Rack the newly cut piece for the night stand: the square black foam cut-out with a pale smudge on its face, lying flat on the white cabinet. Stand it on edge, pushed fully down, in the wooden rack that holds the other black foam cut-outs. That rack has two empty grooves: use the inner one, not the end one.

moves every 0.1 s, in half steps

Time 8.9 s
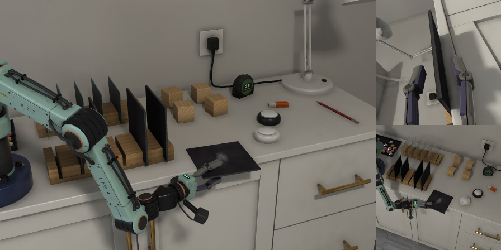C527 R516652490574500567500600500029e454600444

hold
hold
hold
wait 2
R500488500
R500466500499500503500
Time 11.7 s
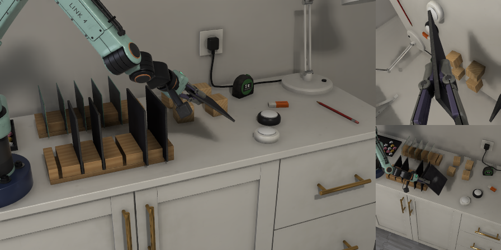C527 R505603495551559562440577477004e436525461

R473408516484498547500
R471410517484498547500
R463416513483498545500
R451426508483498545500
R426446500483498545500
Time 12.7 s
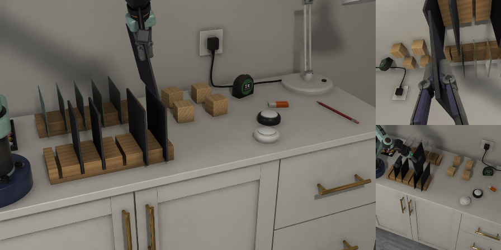C527 R475579495499590544408517464004e415512469

R407550488488496535500
R444592492493498523500
R473624498
R490632499
R495620499e557524494
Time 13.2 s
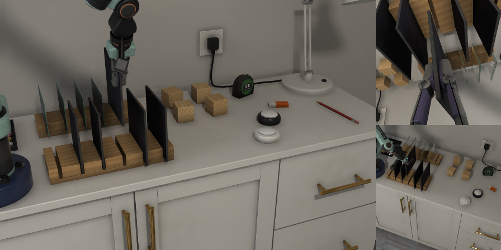C527 R463597494483590540408500462004e418513470

R499602498
R499576498
R500554500
R500530500
R500514500
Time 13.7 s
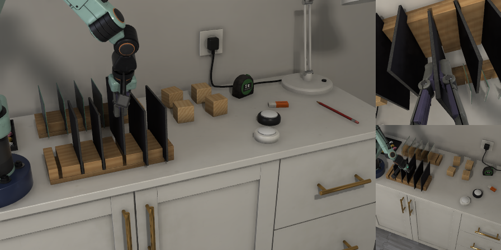C527 R462613494484591539408500462004e427517469

hold
hold
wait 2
R502502499
R503506501
R503510501
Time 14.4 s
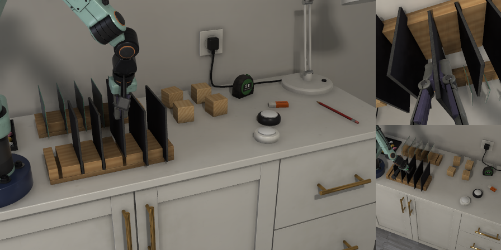C527 R463614494484591539408500462004e428518469

R501512502
R500514500
R500514500
R500514500
R500514500
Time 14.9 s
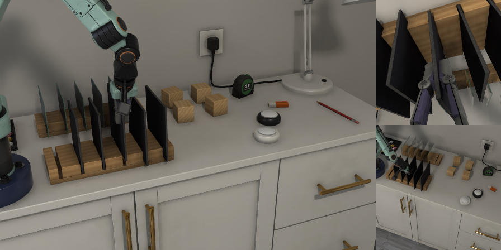C527 R463617494484591539408500462004e430519469

R500514500
R500516500
R500516500
R500516500
R500514500
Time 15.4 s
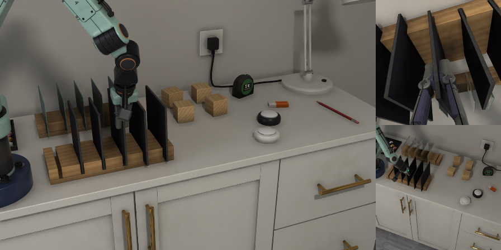C527 R463620494484591539408500462004e432520469

R500514500
R500514500
R500514500
hold
R500500500
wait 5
R500500500500500500522
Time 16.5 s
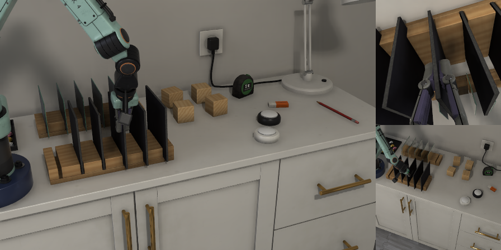C527 R463622494484591539408500462004e434522469

hold
hold
hold
hold
hold
R499500498
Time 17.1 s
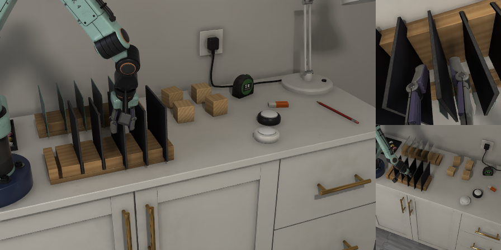C527 R463622494484591539408500462028e434522469

R501488495
R503468486
R509442476
R513418467
R516402465
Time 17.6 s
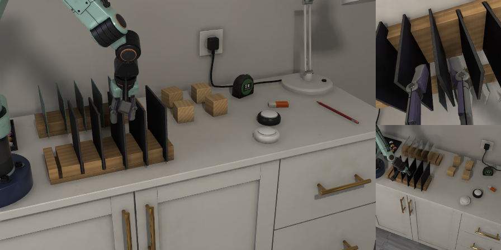C527 R464612490484591539408500462028e429518468

R514394466
R511400472
R508412479
R505438485
hold
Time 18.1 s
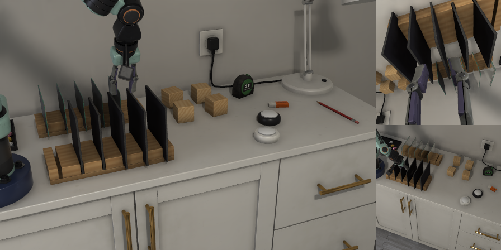C527 R466595485484591539408500462028e419514467

hold
hold
hold
hold
hold
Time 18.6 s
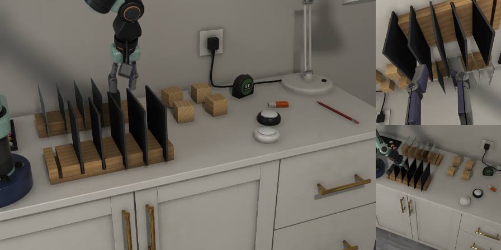C527 R466593484484591539408500462028e419514466

hold
hold
hold
hold
hold
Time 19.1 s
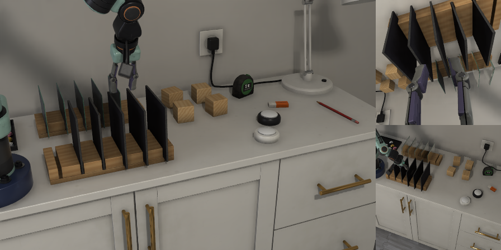C527 R466593484484591539408500462028e419514466

done
